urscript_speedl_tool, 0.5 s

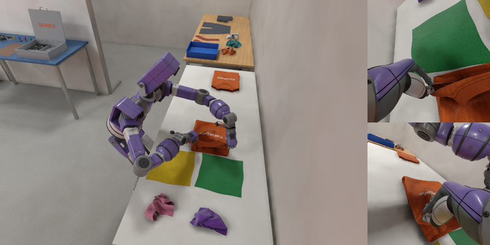R 73 1086 1060, 6 94 34, 76 -27 59, 0, tips 15 35 124, 21 49 125, 3 48 126, -13 47 122. L 327 1085 1012, 7 93 37, -21 -35 91, 0, tips 19 -47 123, 22 -60 125, 2 -47 125, -13 -49 122. Base. Camera 1956, 1 66 75, 100 -2 0

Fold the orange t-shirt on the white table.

speedl(in_tool([-0.025, -0.028, 0.045, -0.04, 0.03, 0.06]), a=5) # right
rq_move(255) # right
set_thumb([0.000, 0.000, 0.000]) # right
set_index([0.000, 0.000, 0.000]) # right
set_middle([0.000, 0.000, 0.000]) # right
set_ring([0.000, 0.000, 0.000]) # right
speedl(in_tool([0.014, -0.034, 0.044, -0.10, -0.05, 0.01]), a=5) # left
rq_move(254) # left
set_thumb([0.000, 0.000, 0.000]) # left
set_index([0.000, 0.000, 0.000]) # left
set_middle([0.000, 0.000, 0.000]) # left
set_ring([0.000, 0.000, 0.000]) # left
set_base([0.000, 0.000, 0.000])
